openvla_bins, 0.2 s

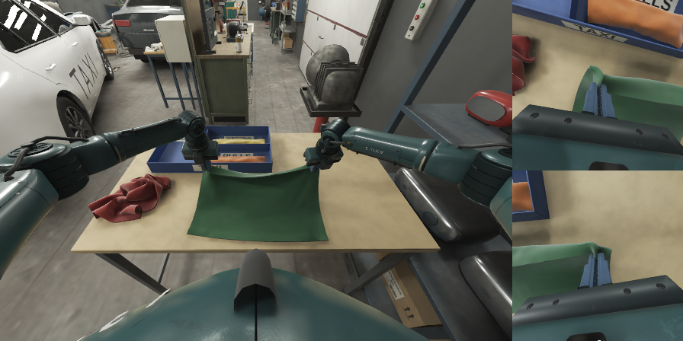R 219 -7 692, 0 45 89, 99 -13 6, 3. L -183 -12 692, 0 57 82, 100 0 0, 5. Base. Head 0 45. Camera 628, 0 -71 -71

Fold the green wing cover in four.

129 131 134 128 129 129 6 127 131 134 128 128 128 8 128 128 128 128 128
